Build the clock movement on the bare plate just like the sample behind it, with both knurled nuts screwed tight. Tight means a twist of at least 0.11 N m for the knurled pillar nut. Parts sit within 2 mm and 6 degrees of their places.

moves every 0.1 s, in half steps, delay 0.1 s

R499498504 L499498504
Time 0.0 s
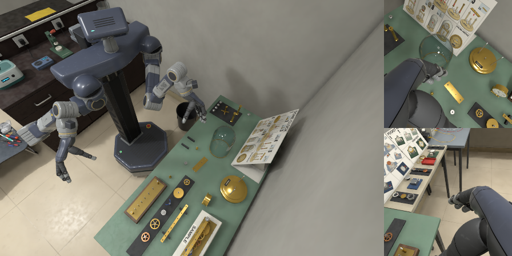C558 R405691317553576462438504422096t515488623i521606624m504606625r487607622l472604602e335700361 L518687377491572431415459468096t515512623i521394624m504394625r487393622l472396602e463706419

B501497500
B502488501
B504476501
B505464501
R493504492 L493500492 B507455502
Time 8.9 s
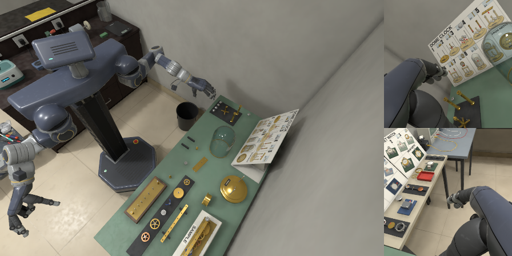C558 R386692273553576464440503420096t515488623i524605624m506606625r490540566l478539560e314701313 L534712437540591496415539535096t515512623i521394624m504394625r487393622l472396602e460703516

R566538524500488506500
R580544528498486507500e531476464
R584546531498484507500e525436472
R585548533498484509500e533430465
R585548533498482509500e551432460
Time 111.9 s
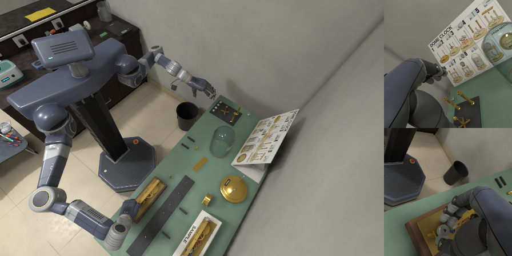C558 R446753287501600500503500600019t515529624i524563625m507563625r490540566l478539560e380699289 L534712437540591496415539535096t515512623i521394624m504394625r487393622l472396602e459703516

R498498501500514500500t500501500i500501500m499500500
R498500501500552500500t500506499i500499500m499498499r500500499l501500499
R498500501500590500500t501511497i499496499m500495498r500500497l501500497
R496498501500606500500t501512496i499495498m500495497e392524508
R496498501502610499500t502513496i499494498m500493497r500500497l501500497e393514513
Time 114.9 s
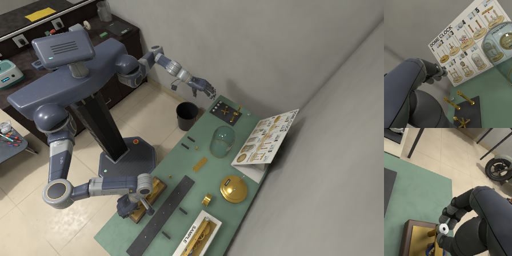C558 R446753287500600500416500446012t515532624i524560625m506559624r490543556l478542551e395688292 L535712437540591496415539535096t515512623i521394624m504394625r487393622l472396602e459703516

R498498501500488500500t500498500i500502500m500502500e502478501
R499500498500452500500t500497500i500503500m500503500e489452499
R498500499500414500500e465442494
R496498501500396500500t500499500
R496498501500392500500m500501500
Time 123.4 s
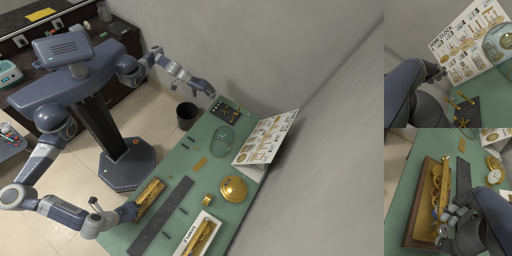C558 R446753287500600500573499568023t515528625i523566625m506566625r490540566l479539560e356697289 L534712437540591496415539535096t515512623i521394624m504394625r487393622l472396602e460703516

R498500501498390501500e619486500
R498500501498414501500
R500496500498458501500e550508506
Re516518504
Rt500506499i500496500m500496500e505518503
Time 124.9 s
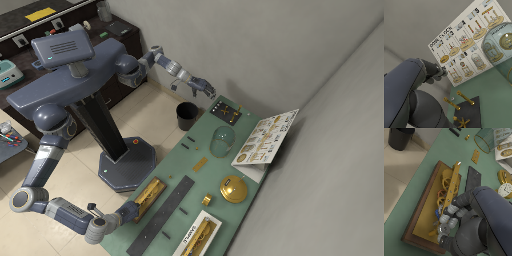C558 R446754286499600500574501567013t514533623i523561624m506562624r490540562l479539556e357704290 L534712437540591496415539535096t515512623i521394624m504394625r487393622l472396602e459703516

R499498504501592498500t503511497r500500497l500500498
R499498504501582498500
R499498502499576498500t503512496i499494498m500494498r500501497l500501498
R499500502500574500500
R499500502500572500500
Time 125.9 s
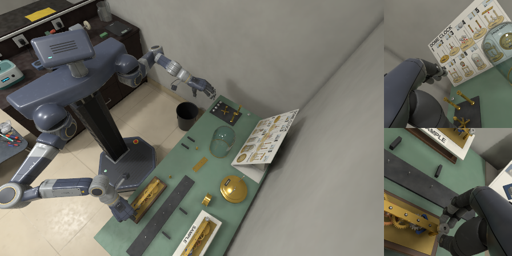C558 R446753287500600501567501426013t515533624i524562625m506561624r490542556l478541551e350699291 L534712437540591496415539535096t515512623i521394624m504394625r487393622l472396602e459702516

R500498500498610501500e619522493
R500500500499610502500e617514500
R498500501499610502500e616474503
R498498501499610502500e606446506
R498498499499610502500e591434510
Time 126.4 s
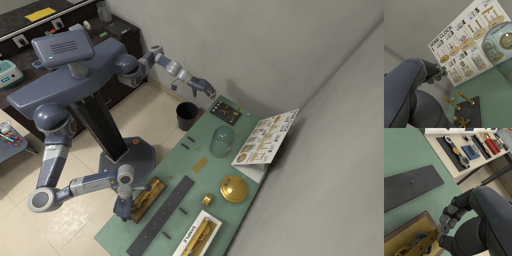C558 R446754287501600500464501407013t515533624i524561624m506560624r490543556l478541551e384698290 L535712437540591496415539535096t515512623i521394624m504394625r487393622l472396602e459702516

R498498499501606502500e575438515
R498496499500572500500e552458514
R496498499500530500500
R496498499
hold
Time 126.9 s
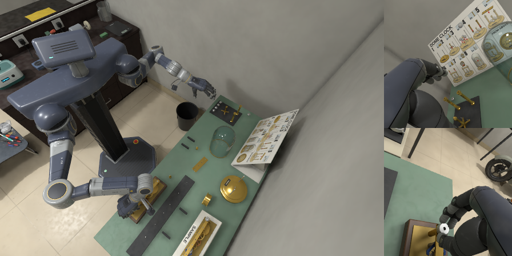C558 R446754287501600500416500446013t515533624i524561624m506560624r490543556l478541551e394689292 L535712437540591496415539535096t515512623i521394624m504394625r487393622l472396602e459702516

Rt501511497i499495499m500497499
R498498499500498500500t500504499i500498499m500499499
R498500499500496500500t500499500i500501500m500501500e504488499
R496500499500494500500t500498500i500502500m500502500e502478501
R498498501500492500500t500498500i500503500m500503500e502478501
R498498501500460500500m500502500e494456500
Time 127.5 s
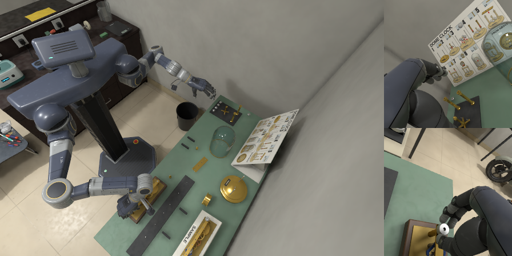C558 R446753287500600500417500444016t515530624i524562624m506561624r490543556l478541551e395687292 L535712437540591496415539535096t515512623i521394624m504394625r487393622l472396602e459703516

R498498501500418500500i499500500e467442493
R496500499500398500500t500499500i500500501m500502501r500499502l501498502
R496500501500392500500t500498500i500501501r500498506l501498505
R498498501499392498500
R498498501499392498500i500501500m500501500r500499502e404476493
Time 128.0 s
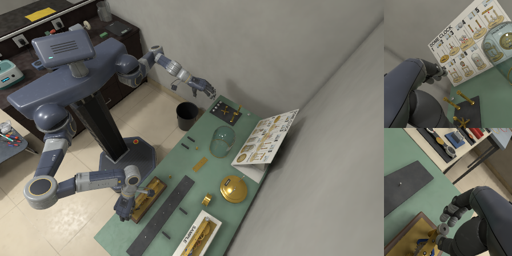C558 R446754287500600500474500404020t515529624i524564625m506565625r490542558l479540553e384676290 L535712437540591495415539535096t515512623i521394624m504394625r487393622l472396602e459703516

R498500501500392500500i500501500m500501500r500500502l500500502e386496495
R498500501502392499500i500501500m500501500r500500502
R498498499501404498500l500500502
R498496499499418498500r500500502l500500502
R500498500501426498500r500500502
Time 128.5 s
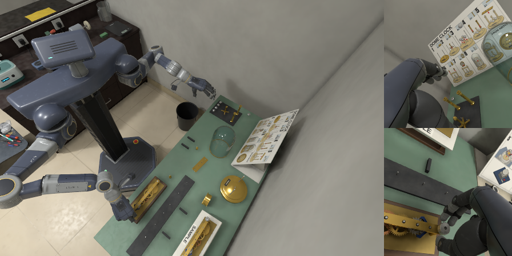C558 R446754287499600500571501430023t515528624i524566625m506566625r490541563l478539557e354673291 L534712437540591496415539535096t515512623i521394624m504394625r487393622l472396602e459703516

R499498498501434498500l500500502e466494510
R499498496501442498500r500499501e470520505
R499498498499446498500r500499501l501500501
R499498498499444498500r500499501e479554498
R499498498500438500500
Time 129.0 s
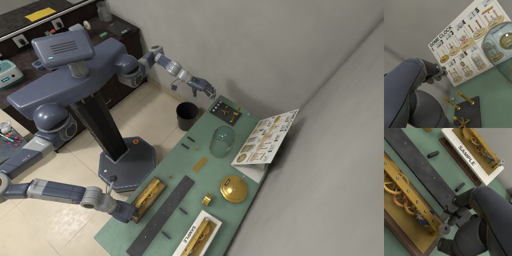C558 R446754287500600500597500476023t515528624i524566625m506566625r490541565l478539560e347675292 L535712437540591496415539535096t515512623i521394624m504394625r487393622l472396602e459703516

R500500500500432500500
R498500501499428498500
R498498501500416500500
R499498502500402500500e569542486
R501500502500392500500
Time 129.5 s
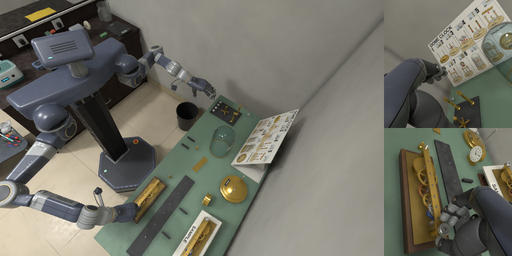C558 R446753287500600500592500540023t515528624i524566625m506566625r490540566l479539560e349694291 L534712437540591496415539535096t515512623i521394624m504394625r487393622l472396602e459702516

R500500500498390501500e609502486
R499500502498390501500
R498498501498394501500t500501500i500498500m500498500e615484501
R498498501498428501500t500504500i500495500m500495500
Ri500495500
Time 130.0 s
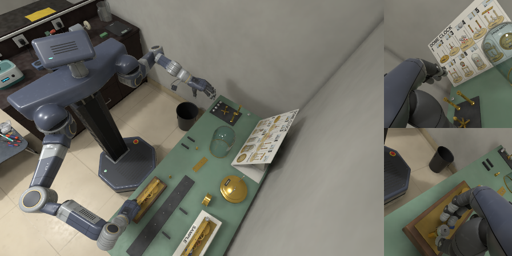C558 R446754287501600501516499599023t515528624i524566625m506566625r490540566l479539560e375696288 L535712437540591496415539535096t515512623i521394624m504394625r487393622l472396602e459703516

R498498499499498502500t499500500i500499500m500501500
R498498501499508502500t500504499i500500499m500500499l500500499
R498500501498540501500t501509498i499498499m500498499r500500497l500500497
R498500501500582500500t501513496i499495498m500494498e415510496
R496498501500604500500r500500497l501500497
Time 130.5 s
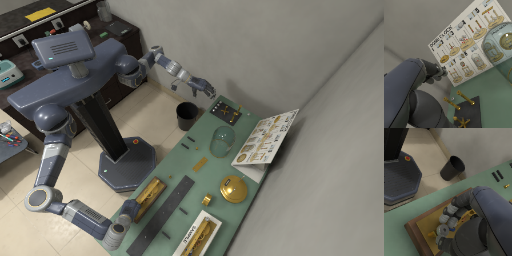C558 R446754287500600499516501599016t515530624i523561625m506562624r490540565l479539559e376696288 L535712437540591496415539535096t515512623i521394624m504394625r487393622l472396602e459703516

R497498503500608500500t502512497i499494499m500495499r500500497l501501497e392504509
R499498502499608498500m499495498e398488514
R499498502499606498500r500500497l500500498
R499498502501594498500m500494498r500501497l500500498e441444512
R498498501499578498500i499494498l500500498
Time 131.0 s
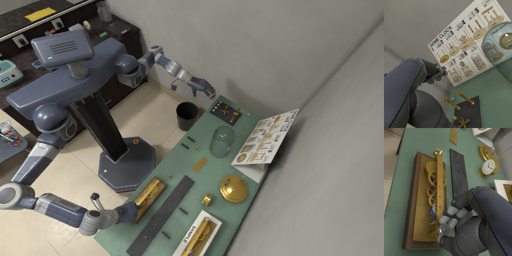C558 R446754287499600500591501541013t514533624i523560625m506561624r490540560l479540554e349694290 L534712437540591496415539535096t515512623i521394624m504394625r487393622l472396602e459703516

R498500501500568500500e491420505
R498500501499562498500r500501498l500501498
R499500502499558498500e520430504
R497500503500556500500t502508498i500496499m499497499e521462502
R497498503500554500500t503509497i500495498m499496498r499501499l500501499
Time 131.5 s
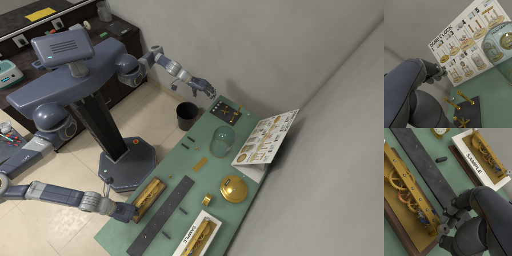C558 R446754287500600500598500479013t515533624i523560625m507561625r490541557l478541551e348674292 L535712437540591496415539535096t515512623i521394624m504394625r487393622l472396602e459702516

R499500502500560500500t503510497m499495498
R498500501500572500500t503511497i499493498m500494497r499501499
R498498501500582500500
R498498501500592500500i498493498r500501500e575526484
R500500500500602500500
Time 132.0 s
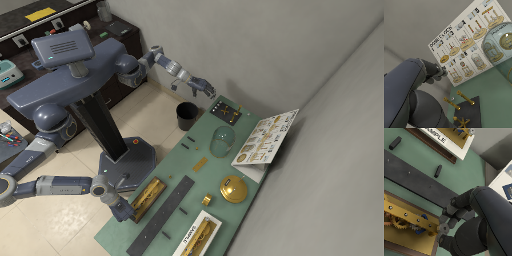C558 R446754287500600500568500426012t515533624i524561625m506561624r490542556l478542551e355676290 L534712437540591496415539535096t515512623i521394624m504394625r487393622l472396602e459703516

R500500500500608500500e613524493
R498498501501610502500
R498498501501612502500e605532508
R496500501501612502500e596518515
R496500501501610504500e590480523
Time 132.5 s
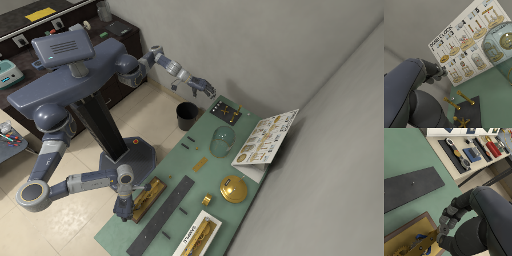C558 R446754287501600500476500403013t515532624i523560625m506560624r490543556l478542551e381684288 L535712437540591496415539535096t515512623i521394624m504394625r487393622l472396602e459703516

R496500501503608503500e586456530
R496498501501578502500e557464524
R496498501500534500500
R496498501502508499500i499495498m500496499
Rt502508498i499496499m500498500
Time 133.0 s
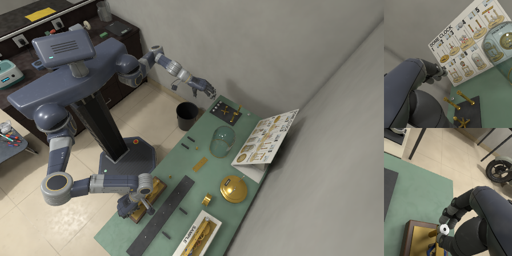C558 R446754287500600499416500446012t515532624i523560625m506560624r490543556l478542551e397677293 L535712437540591496415539535096t515512623i521394624m504394625r487393622l472396602e459702516

Rt501507498i499497499
Rt500503499i500498499m500499499
R496500501500498500500t499500500i500499500m500500499
R496500501500496500500t500499500i500501500m500502499
R498500501500492500500t500498500i500503500m500503500
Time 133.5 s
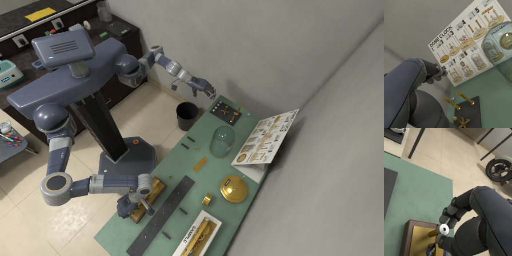C558 R446754287501600500416500445015t515531624i524561625m506561624r490543556l478542551e397677293 L535712437540591496415539535096t515512623i521394624m504394625r487393622l472396602e459702516

R498500501500464500500t500497500i500503500m500503500
R498500501500424500500e467468493
R496498501500398500500i500502500m500502501r500499502l500499501
R496498501500392500500i500502500m500502501r500498506l501498505e432462489
R496500501500392500500i500502500r500499504l500498504e414488484
